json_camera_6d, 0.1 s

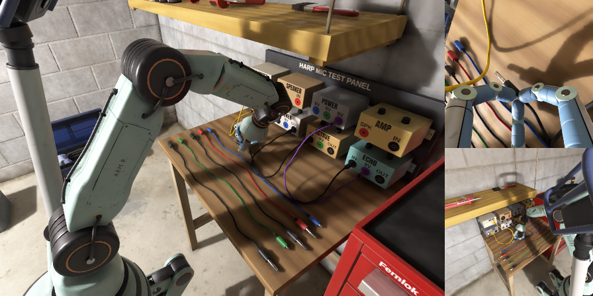R 74 -13 875, -28 47 84, 58 78 -24, 7, tips 0 -14 130, 8 4 132, -10 5 132. Base. Camera 535, -6 -80 -60
{"arm": {"position": [0.074, -0.013, 0.875], "rotation": [0.764, -0.417, 0.492, 0.579, 0.780, -0.238], "gripper": 0.007, "thumb": [0.000, -0.014, 0.130], "index": [0.008, 0.004, 0.132], "middle": [-0.010, 0.005, 0.132]}, "base": [0.000, 0.000, 0.000]}

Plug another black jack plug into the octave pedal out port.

{"arm": {"position": [0.087, -0.021, 0.852], "rotation": [0.764, -0.417, 0.492, 0.579, 0.779, -0.239], "gripper": 0.000, "thumb": [0.000, -0.013, 0.130], "index": [0.002, 0.001, 0.128], "middle": [-0.005, 0.003, 0.129]}, "base": [0.000, 0.000, 0.000]}
